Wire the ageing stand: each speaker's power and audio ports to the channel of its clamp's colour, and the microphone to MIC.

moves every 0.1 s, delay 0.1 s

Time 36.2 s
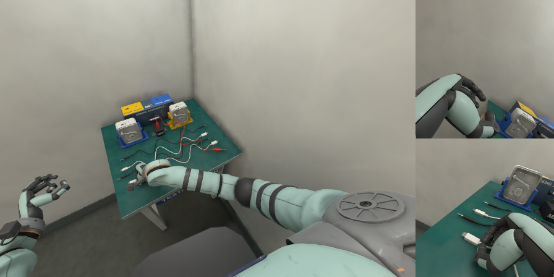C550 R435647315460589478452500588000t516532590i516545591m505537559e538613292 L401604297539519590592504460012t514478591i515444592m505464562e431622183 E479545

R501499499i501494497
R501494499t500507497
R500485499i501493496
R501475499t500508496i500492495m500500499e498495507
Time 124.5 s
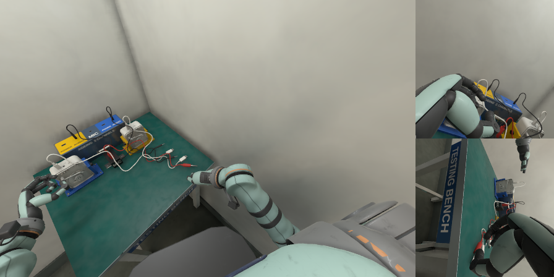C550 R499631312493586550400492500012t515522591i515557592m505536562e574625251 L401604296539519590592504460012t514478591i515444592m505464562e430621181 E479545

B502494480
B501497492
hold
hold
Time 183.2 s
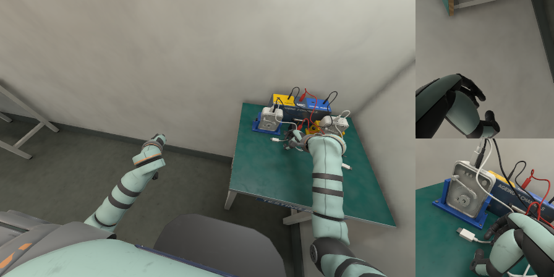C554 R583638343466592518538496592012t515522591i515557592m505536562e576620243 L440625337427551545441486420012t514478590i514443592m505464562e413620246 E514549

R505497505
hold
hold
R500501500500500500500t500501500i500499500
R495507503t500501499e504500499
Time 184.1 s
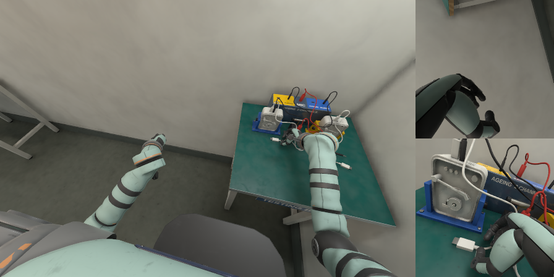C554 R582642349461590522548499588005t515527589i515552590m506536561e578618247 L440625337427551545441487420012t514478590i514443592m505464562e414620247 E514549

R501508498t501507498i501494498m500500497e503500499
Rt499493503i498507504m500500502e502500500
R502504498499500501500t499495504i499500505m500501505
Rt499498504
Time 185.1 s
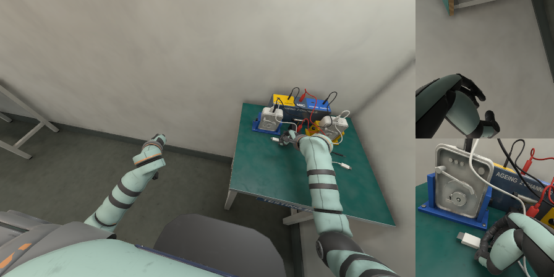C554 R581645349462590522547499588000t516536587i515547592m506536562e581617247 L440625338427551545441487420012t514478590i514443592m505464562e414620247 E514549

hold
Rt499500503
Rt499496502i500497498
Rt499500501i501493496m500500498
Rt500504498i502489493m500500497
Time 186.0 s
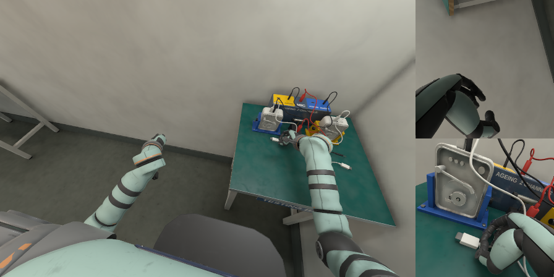C554 R581645349463590522548498588000t516537586i517545591m506536559e580618246 L440625338427551545441487420012t514478590i514443592m505464562e414620247 E514549

Rm500500497
hold
hold
R502499499t501507498m500501499
R502493499t502511495i503486490m500501499
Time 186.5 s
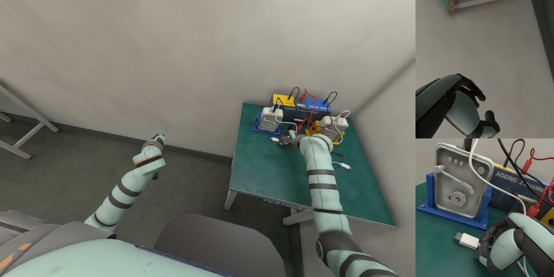C554 R581645349462590522548499588000t515537587i516545591m506536554e580617247 L440625338427551545441487420012t514478590i514443592m505464562e414620247 E514549

R502481499t502512494i503485489
R501470498t502514491i503485489m500501499
R500463498t502514491
R500466499
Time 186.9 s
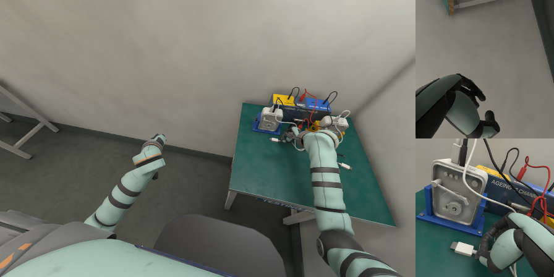C554 R581638349461590521548500588000t515536588i516543590m506537553e580617247 L439625337426550545441486420012t514478590i514443592m505464562e413620246 E514549

R499482500
hold
R500499499
Rt502512493i503488492m500501499
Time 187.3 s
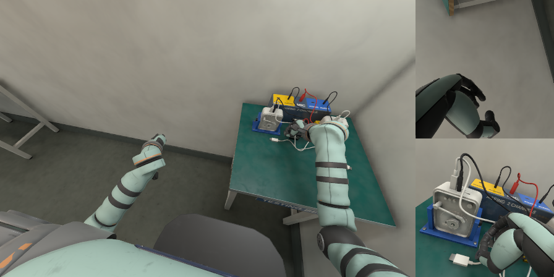C554 R581630349461590521548500588000t515536588i516543590m506538553e581615250 L440625337427550545441487420012t514478590i514443592m505464562e414620246 E514549

Rt501508495i502491494m500501498
R501503498t501505497i501495496m500500499
R503509496t500497499i500503499m500498503
R505513494t499490501i499510501m500498506
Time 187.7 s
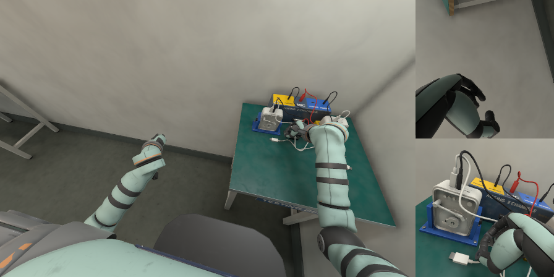C554 R582631349461590521548500588000t515536589i516543591m506538551e581616249 L440625337427550545441487420012t514478590i514443592m505464562e414620246 E514549

R506514494t499488502i499511502m500499510
R505511495
R503508496t500496501i500503500
R502504497
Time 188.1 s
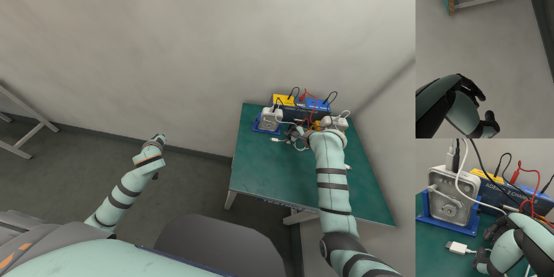C554 R584637347461590521548500588008t514525590i515554592m506536561e582617246 L440625337426550545441487420012t514478590i514443592m505464562e413620246 E514549

Rt501501500
R500499500t500501500
Ri499499500m499500501
hold
R496504502500498500500t500501500i500499500
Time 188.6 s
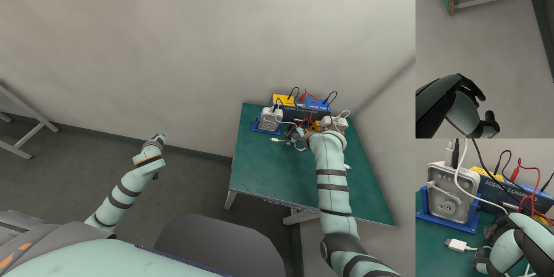C554 R584638346461590521548500588007t514525590i515554592m505536562e582617245 L440625337427550545441487420012t514478590i514443592m505464562e414620246 E514549

R490511505500496500500i500499500m500501501
R490514505500496501500
R494513503
R496510501500499500500
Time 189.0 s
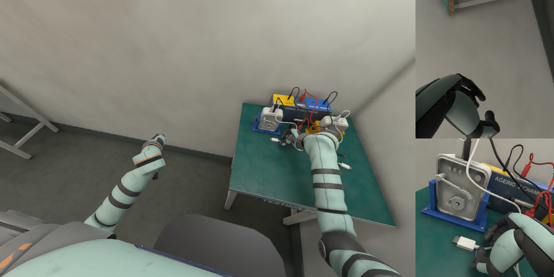C554 R581643348460589519544500590006t514526590i515553592m505537563e581617246 L440625337427551545441486420012t514478590i514443592m505464562e414620246 E514549

R498507500
R499504499
R500502499t500499500
Rt500503499i500496499m500500499
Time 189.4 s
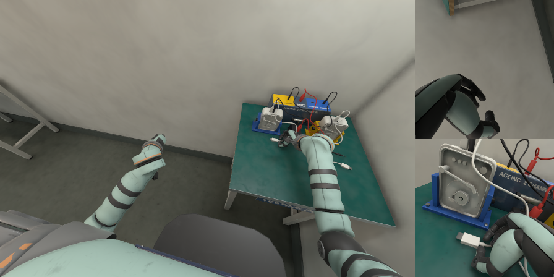C554 R580646349460590519543500590006t515526590i515553591m505537563e581617247 L440625337427550545441487420012t514478590i514443592m505464562e414620247 E514549

Rt501507497i502492496m500500497
Rt501511495i502489494
Rt501510496i502491496m500500497
Ri501494498m500500497
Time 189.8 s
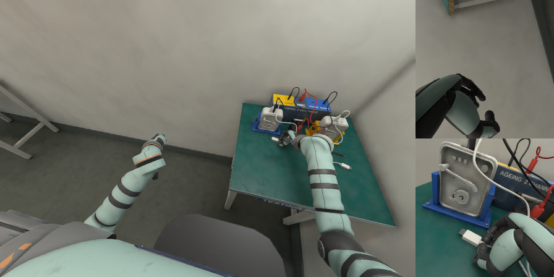C554 R580646349460590519543500590000t516532587i516546588m505537560e581617246 L440625337427550545441487420012t514478590i514443592m505464562e414620246 E514549

Rt500508498i501493498
Ri501492497m500500497
Rt500509496
Rt501510496i501491496m500500498
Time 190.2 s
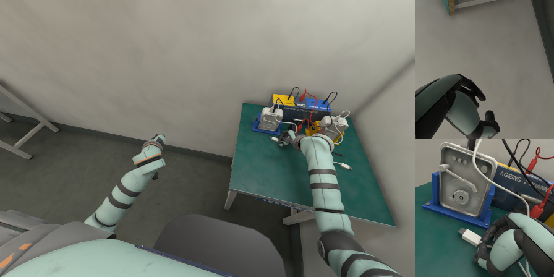C554 R580646349460590519543500590000t516532589i517546590m505537556e581617247 L440625337427550545441487420012t514478590i514443592m505464562e414620246 E514549

Ri500490495m500500498
R500500499t501512494i500489493m500500498
R500496499t502515491i502485490m500501498
R501491499t502516491
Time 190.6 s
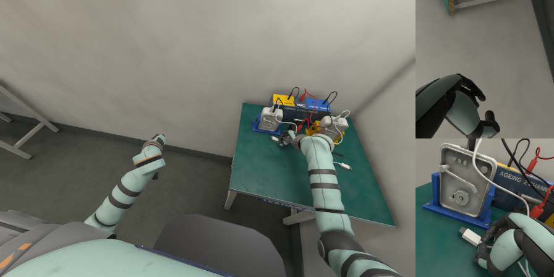C554 R580646349460590519543500590000t515533589i516546591m505537554e581617246 L440625337427550545441487420012t514478590i514443592m505464562e414620246 E514549

R501480499t502515491
R500471499t502511494i502489493m500501499
R499463499t501508496i501492496
R500458499
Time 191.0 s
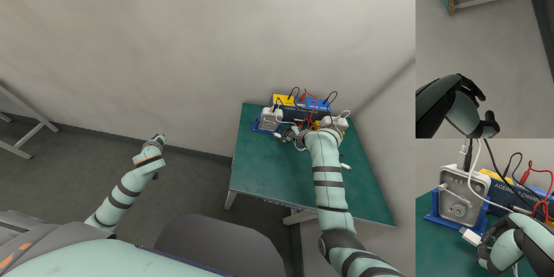C554 R580636349460590519543500590000t515533590i516545591m505538553e581616247 L440625337426550545441487420012t514478590i514443592m505464562e413620246 E514549

R500456499i502491495
R500456500i502492495
R500461500
R500466499t502510495i502490494
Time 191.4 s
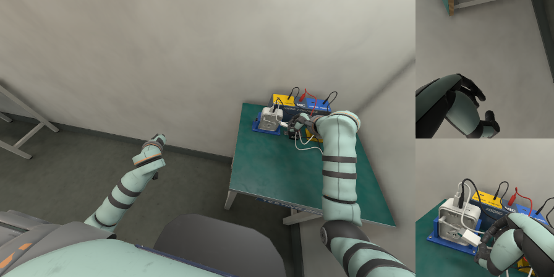C554 R580618349460590519543500590000t515533590i517546592m505538552e583613253 L440625337426550545441486420012t514478590i514443592m505464562e414620246 E514549

R500471499t502512493i500489492
R500477499t502511494
R500486499t502508496i502492495
hold
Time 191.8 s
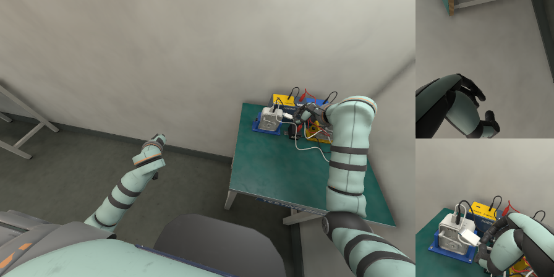C554 R580607349460590519543500590000t514532590i516546592m505538552e584610258 L440625337426550545441487420012t514478590i514443592m505464562e414620246 E514549

hold
hold
hold
R500494501501498496500
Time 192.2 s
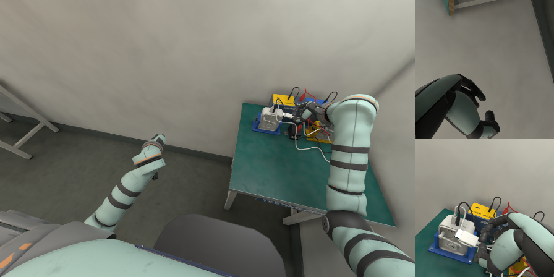C554 R580606349460590519543500590000t515533591i520545592m505538552e585609258 L440625337426550545441486420012t514478590i514443592m505464562e413620246 E514549

R500489503503495492500
R500486504505494489500t501508496i498493496m500499500
R500483505506493486500t501509495i499492495
R500485505505493488500t502512493i499490493
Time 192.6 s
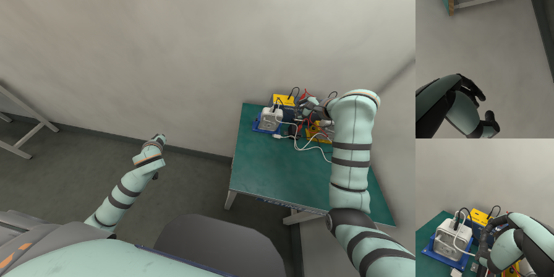C554 R581601351473594522534488593000t514536589i519542590m505538552e587607260 L440625337426550545441487420012t514478590i514443592m505464562e413620246 E514549

Rt503513492i500488492
R500497499501499499500t504515491i502486490
Rt504516490i503485489
Rt504514491i503487490m500501499
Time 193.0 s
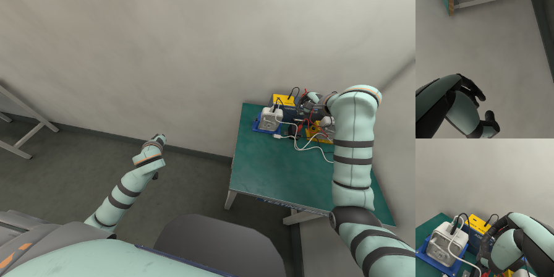C554 R581599352477595523530484594000t513536590i516542591m505538552e588606261 L440625337426550545441486420012t514478590i514443592m505464562e413620246 E514549

Rt503510494i502490493m500501498
R500505496499501500500t503507495i502493495m501500500
R500514493497503501500t502498498i500502498m500499504
R500525489495505502500t502489500i500511500m500498507
R500534486493507502500t501488501i499513501m500499509
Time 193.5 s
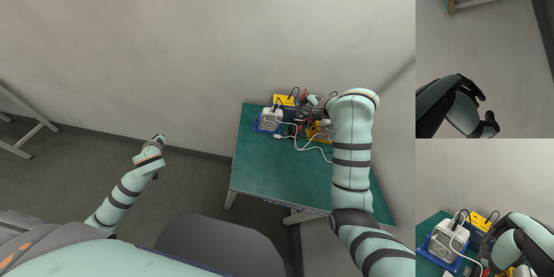C554 R581603350477595522532486594000t513535589i516543591m506538552e588608259 L440625337427550545441486420012t514478590i514443592m505464562e414620246 E514549

R500537486493508502500i499509502
R501536489494507502500t500496501m500500505
R502533495495504502500
R502530500497503501500
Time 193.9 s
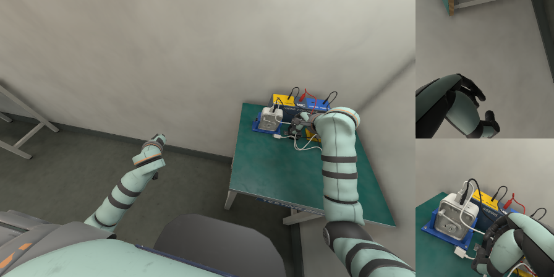C554 R581619345476596515542496591009t514524590i515555592m506536561e584613252 L440625337427550545441487420012t514478590i514443592m505464562e414620246 E514549

R502527504t501501500i500499499
R502524506
R502518505500500500500i500499500
R501512503
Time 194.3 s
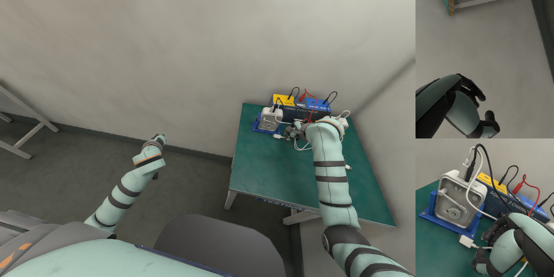C554 R582633347475596513545500589008t515525590i515554591m505536563e584614250 L440625337427550545441487420012t514478590i514443592m505464562e414620246 E514549

R500506501
R500501500
hold
hold
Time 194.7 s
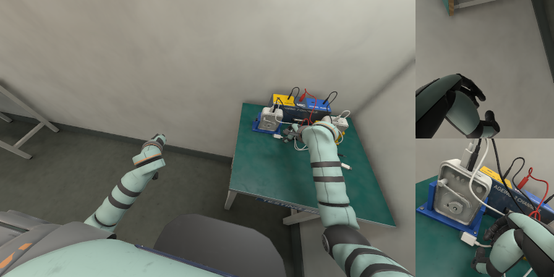C554 R582636348475596513545500589007t515525590i515554592m505536563e584614250 L440625337427550545441487420012t514478590i514443592m505464562e414620246 E514549

R500502504
R501506508
R501508507
R500507504500500500500
